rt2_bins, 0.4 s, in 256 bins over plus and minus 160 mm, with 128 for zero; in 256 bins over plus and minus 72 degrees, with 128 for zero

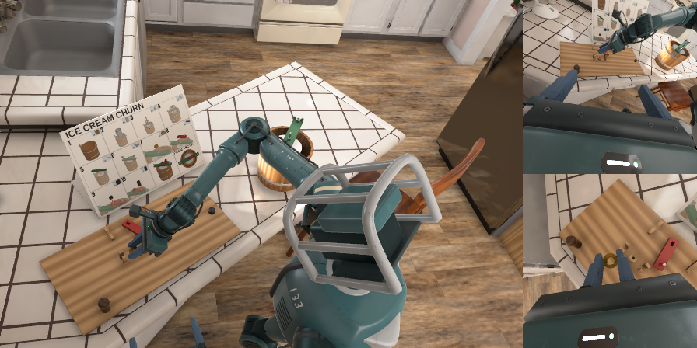R 545 -85 126, 56 25 -79, 41 -91 0, 24. L 357 166 298, 44 -78 -45, -84 -53 10, 110. Base. Camera 227 438 1150, 3 -66 -75, -97 -21 15

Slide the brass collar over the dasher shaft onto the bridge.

0 88 67 149 128 128 128 255 128 128 128 128 128 128 0 128 128 128
